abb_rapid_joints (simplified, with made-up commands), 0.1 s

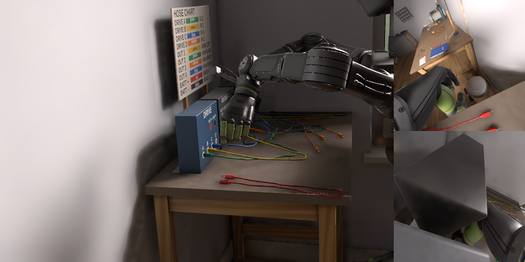R joints 109 33 -121 81 -101 93 -36, 580 -305 48, 21 3 -98, -9 -99 -5, 10, tips 17 29 106, 18 64 107, 7 44 68, -10 42 59, -22 40 54. L joints 128 55 -121 111 -103 104 -39, 469 365 138, 24 0 -97, 0 -100 0, 9, tips 17 -30 107, 18 -64 108, 6 -43 74, -10 -40 66, -21 -40 60. Torso joints 256. Base. Camera 136 1535 504, 32 -91 -26, -95 -31 -7
T_ROB_R: MoveAbsJ [109.4,32.6,-120.9,80.6,-100.9,92.8,-36.0], v10, fine, tool0;
T_ROB_R: g_MoveTo 10.3;
T_ROB_R: Set_thumb [17.1,28.5,106.4];
T_ROB_R: Set_index [17.7,64.0,107.2];
T_ROB_R: Set_middle [6.5,43.5,68.0];
T_ROB_R: Set_ring [-10.1,41.9,58.6];
T_ROB_R: Set_little [-21.9,40.5,53.7];
T_ROB_L: MoveAbsJ [128.4,54.9,-121.3,110.8,-103.4,104.4,-38.9], v10, fine, tool0;
T_ROB_L: g_MoveTo 8.8;
T_ROB_L: Set_thumb [17.2,-30.0,106.9];
T_ROB_L: Set_index [17.5,-64.4,107.9];
T_ROB_L: Set_middle [6.5,-43.3,73.9];
T_ROB_L: Set_ring [-9.9,-40.2,65.8];
T_ROB_L: Set_little [-21.4,-39.5,59.7];
Set_torso [256.4];
Set_base [0.0,0.0,0.0];

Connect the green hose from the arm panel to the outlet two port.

T_ROB_R: MoveAbsJ [112.1,35.5,-120.7,86.7,-101.0,94.2,-35.2], v300, fine, tool0;
T_ROB_R: g_MoveTo 9.9;
T_ROB_R: Set_thumb [17.6,29.4,106.5];
T_ROB_R: Set_index [17.5,64.6,107.2];
T_ROB_R: Set_middle [6.6,43.7,73.4];
T_ROB_R: Set_ring [-10.1,40.8,62.2];
T_ROB_R: Set_little [-21.3,39.4,56.9];
T_ROB_L: MoveAbsJ [128.4,54.9,-121.3,110.9,-103.4,104.4,-38.8], v10, fine, tool0;
T_ROB_L: g_MoveTo 9.0;
T_ROB_L: Set_thumb [17.3,-30.0,106.9];
T_ROB_L: Set_index [17.3,-64.1,107.8];
T_ROB_L: Set_middle [6.5,-43.4,74.2];
T_ROB_L: Set_ring [-9.9,-40.2,65.4];
T_ROB_L: Set_little [-21.2,-39.5,59.8];
Set_base [0.1,-0.1,0.0];
